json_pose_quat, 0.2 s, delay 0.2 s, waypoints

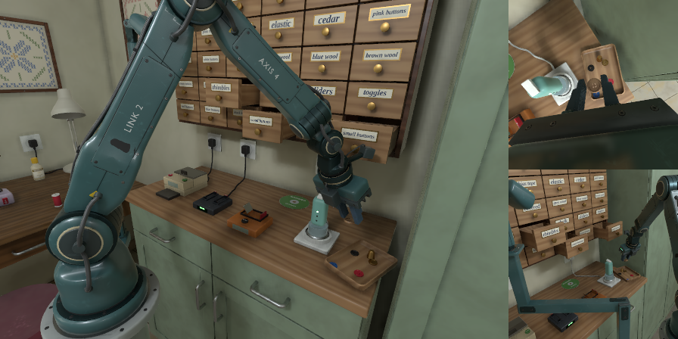R 517 65 140, 49 12 -86, 34 -94 6, 28. Camera 158 -393 443, 24 91 -34, 97 -25 2
{"arm": {"position": [0.517, 0.065, 0.140], "rotation": [0.016, -0.950, -0.173, -0.260], "gripper": 0.028}}

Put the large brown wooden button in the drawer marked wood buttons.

{"arm": {"position": [0.478, 0.113, 0.230], "rotation": [0.016, -0.950, -0.176, -0.256], "gripper": 0.022}}
